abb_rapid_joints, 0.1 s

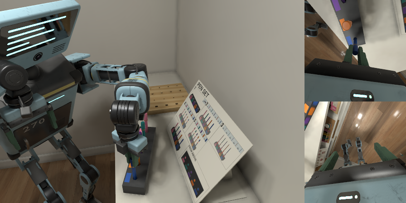R joints 150 35 -80 121 -56 99 -89, 347 -115 1065, 0 0 -100, 0 -100 0, 110. L joints 130 14 -88 73 -84 96 -30, 586 60 940, 0 0 -100, 100 2 0, 16. Torso joints 335. Base. Camera 952 -259 1489, -54 65 -54, 79 62 -4
T_ROB_R: MoveAbsJ [150.3,34.6,-80.2,121.3,-56.2,98.7,-88.6], vmax, fine, tool0;
T_ROB_R: g_MoveTo 110.0;
T_ROB_L: MoveAbsJ [129.7,14.5,-87.8,73.1,-84.3,96.1,-29.9], vmax, fine, tool0;
T_ROB_L: g_MoveTo 16.0;
Set_torso [334.8];
Set_base [0.0,0.0,0.0];

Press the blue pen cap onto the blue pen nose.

T_ROB_L: g_MoveTo 32.0;
